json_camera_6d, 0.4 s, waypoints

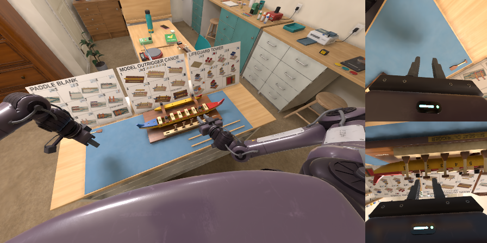R 108 -22 683, -33 -50 80, -93 31 -19, 30. L -434 107 593, 3 54 84, -91 -34 25, 30. Base. Camera 684, 0 -54 -84
{"right": {"position": [0.108, -0.022, 0.683], "rotation": [0.157, 0.811, 0.563, -0.932, 0.310, -0.186], "gripper": 0.030}, "left": {"position": [-0.434, 0.107, 0.593], "rotation": [-0.417, 0.775, -0.475, -0.908, -0.337, 0.248], "gripper": 0.030}, "base": [0.000, 0.000, 0.000]}

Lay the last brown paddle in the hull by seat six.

{"right": {"position": [0.158, -0.021, 0.667], "rotation": [0.547, 0.784, 0.293, -0.795, 0.596, -0.110], "gripper": 0.030}, "left": {"position": [-0.490, 0.074, 0.641], "rotation": [-0.719, 0.657, -0.226, -0.673, -0.578, 0.461], "gripper": 0.030}, "base": [0.000, 0.000, 0.000]}
